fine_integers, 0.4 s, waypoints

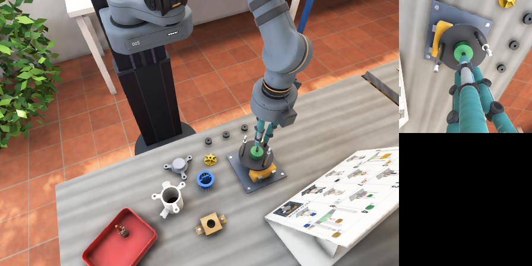R 590 212 989, 0 -1 -100, -50 -87 0, 16. Base. Camera 894 -88 1581, -55 20 -81, 39 92 -4
59024,21177,98944,30302,-8077,79,1603,0,0,0

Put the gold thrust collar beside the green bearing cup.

59100,21124,96489,30306,-8074,47,1011,-1,-13,-4
